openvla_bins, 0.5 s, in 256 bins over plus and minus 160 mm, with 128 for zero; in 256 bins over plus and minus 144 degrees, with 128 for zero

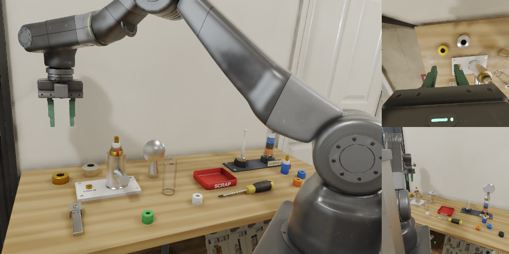R -368 -15 787, -9 96 27, 90 -4 43, 39. Base. Camera 415, 8 -96 -26

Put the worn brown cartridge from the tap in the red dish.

208 138 122 128 128 128 69 128 128 128
